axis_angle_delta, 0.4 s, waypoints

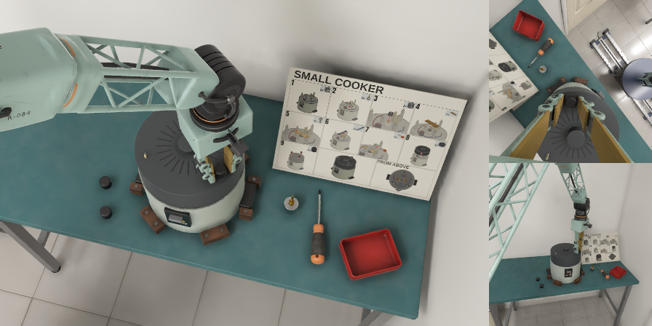R 678 -501 1013, 0 0 -100, -70 72 0, 39. Base. Camera 168 -679 2141, 43 10 -90, 24 -97 0

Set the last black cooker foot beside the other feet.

position: 0.0 0.0 0.0; rotation: -0.11 -0.14 0.98 0.2; gripper: 0.0
base: 0.0 0.0 0.0
